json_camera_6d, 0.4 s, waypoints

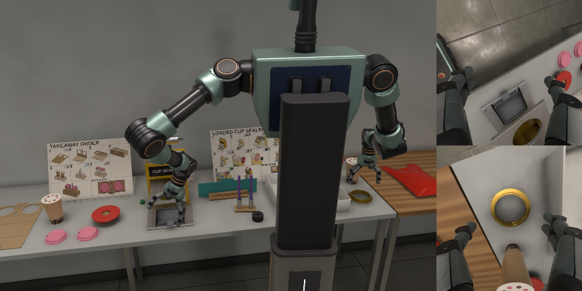R 705 170 1728, 3 91 42, -100 -1 9, 114, tips 0 -66 145, 12 65 147, -12 65 147. L -213 275 1431, -37 88 31, -89 -43 15, 122, tips 0 70 145, 12 -68 147, -12 -69 147. Base. Camera 1760, -3 -91 -42
{"right": {"position": [0.705, 0.170, 1.728], "rotation": [-0.087, 0.417, -0.905, -0.996, -0.009, 0.092], "gripper": 0.114, "thumb": [0.000, -0.066, 0.145], "index": [0.012, 0.065, 0.147], "middle": [-0.012, 0.065, 0.147]}, "left": {"position": [-0.213, 0.275, 1.431], "rotation": [-0.265, 0.218, -0.939, -0.889, -0.432, 0.151], "gripper": 0.122, "thumb": [0.000, 0.070, 0.145], "index": [0.012, -0.068, 0.147], "middle": [-0.012, -0.069, 0.147]}, "base": [0.000, 0.000, 0.000]}

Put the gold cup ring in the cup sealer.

{"right": {"position": [0.704, 0.194, 1.739], "rotation": [-0.087, 0.417, -0.905, -0.996, -0.009, 0.092], "gripper": 0.100, "thumb": [0.000, -0.059, 0.147], "index": [0.012, 0.060, 0.148], "middle": [-0.012, 0.060, 0.148]}, "left": {"position": [-0.213, 0.275, 1.431], "rotation": [-0.265, 0.217, -0.939, -0.889, -0.432, 0.151], "gripper": 0.121, "thumb": [0.000, 0.069, 0.145], "index": [0.012, -0.068, 0.147], "middle": [-0.012, -0.068, 0.147]}, "base": [0.000, 0.000, 0.000]}
